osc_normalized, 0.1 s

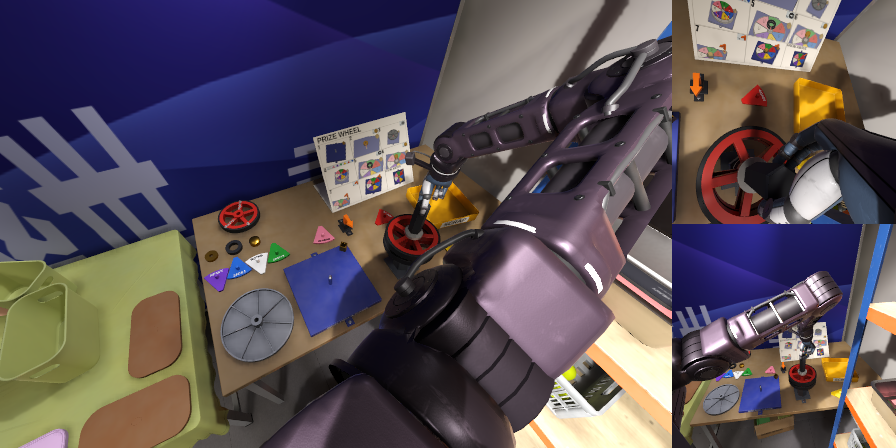R 236 -552 283, -16 39 -91, 35 -84 -42, 32, tips 12 13 105, 20 57 106, 5 59 105, -8 34 48, -18 34 44. Base. Head -48 50. Camera 101 -62 757, 43 -48 -77, -74 -67 0

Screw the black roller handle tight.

[-0.003, 0.000, 0.000, -0.001, -0.001, -0.346, 0.56, 0.000, 0.000, 0.000, 0.000, 0.000, 0.000, 0.000, 0.000, 0.000, 0.000, 0.000, 0.000, -0.002, 0.006, -0.006, 0.000, 0.000, 0.000, 0.000, 0.000]
